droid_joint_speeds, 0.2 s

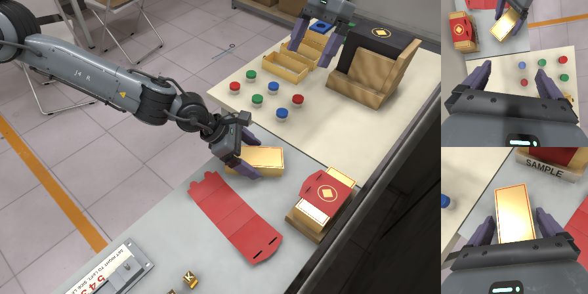R joints 10 22 -48 74 -10 -20 -155, 477 -64 29, 54 43 -72, 62 -78 0, 88. L joints 84 43 -119 98 -36 9 -145, 458 137 219, -1 -47 -88, -95 29 -14, 94. Torso joints 627. Camera 729 -435 611, -45 45 -77, 73 69 -2

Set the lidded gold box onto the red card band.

[0.08, 0.02, -0.15, -0.07, 0.06, 0.06, 0.10, 0.06, 0.00, 0.00, 0.00, 0.00, 0.00, 0.00, 0.00, 0.00, 0.001]
